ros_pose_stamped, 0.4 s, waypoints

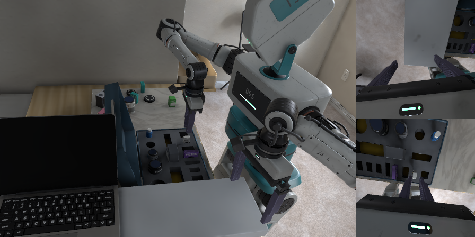R 284 -146 991, 0 0 -100, -22 -98 0, 25. L 350 320 1147, 0 0 -100, 0 -100 0, 128. Base. Camera 770 664 1749, -38 -70 -61, -91 40 10
right_pose: {position: {x: 0.2843, y: -0.1458, z: 0.9913}, orientation: {x: 0.994, y: -0.109, z: -0.001, w: 0.001}}
right_gripper: {position: 0.0250}
left_pose: {position: {x: 0.3498, y: 0.3202, z: 1.1468}, orientation: {x: 1.000, y: 0.000, z: 0.000, w: 0.000}}
left_gripper: {position: 0.1280}
base: {forward: 0.0000, left: 0.0000, turn_left: 0.000}

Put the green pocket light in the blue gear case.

right_pose: {position: {x: 0.2684, y: -0.2190, z: 1.0294}, orientation: {x: 0.994, y: -0.100, z: -0.033, w: -0.003}}
right_gripper: {position: 0.0480}
left_pose: {position: {x: 0.3497, y: 0.3199, z: 1.1470}, orientation: {x: 1.000, y: 0.000, z: 0.000, w: 0.000}}
base: {forward: 0.0000, left: 0.0001, turn_left: 0.000}
